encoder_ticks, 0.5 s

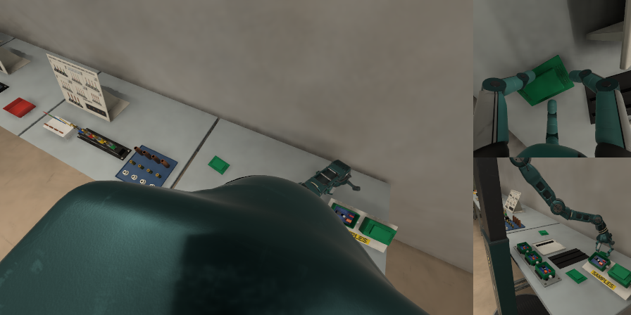R joints 32 32 48 -17 -44 -157, 504 -301 33, -5 -1 -100, -67 75 3, 65, tips 0 -41 152, 35 20 152, -35 20 152. Torso joints 836. Base. Camera 85 26 859, 39 19 -90, 43 -90 0
2415,2409,2590,1854,1549,267,65,0,-41,152,35,20,152,-35,20,152,836,0,0,2048

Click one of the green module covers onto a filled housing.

2416,2429,2520,1836,1597,290,65,0,-41,152,35,20,152,-35,20,152,835,0,0,2048
